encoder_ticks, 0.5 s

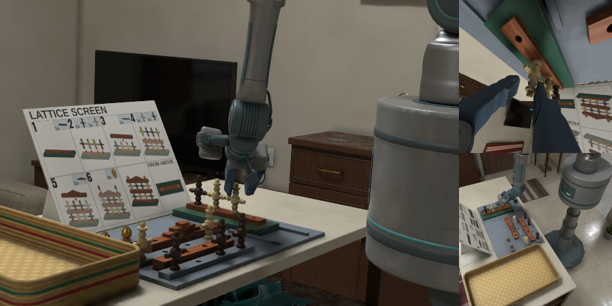R joints 14 68 105 42 -37 -5, 604 -245 959, 43 -53 -73, 79 62 2, 30. Torso joints 471. Base. Camera -258 1245 1329, 50 -85 -17, -86 -51 5
2204,2826,3237,2528,1622,1990,30,471,0,0,2048

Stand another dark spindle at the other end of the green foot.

2188,2764,3315,2444,1615,2015,30,471,0,0,2048
